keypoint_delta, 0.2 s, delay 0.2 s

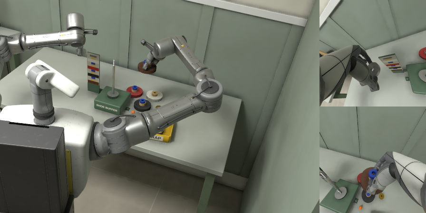R 28 919 1536, -43 89 15, 33 0 94, 15, tips 16 29 122, 18 73 123, 7 48 68, -11 47 60. L -294 901 1571, 0 100 0, 14 0 -99, 26, tips 15 -20 122, 18 -77 124, 7 -49 68, -11 -47 60. Base. Camera 1929, 6 60 79, 99 -10 0

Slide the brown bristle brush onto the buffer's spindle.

R434468521504500482483500456t500513497i502487495m500500500r500499500 L500500500498499514502499485t501489498i501511497m500500500r500500500 B500500500
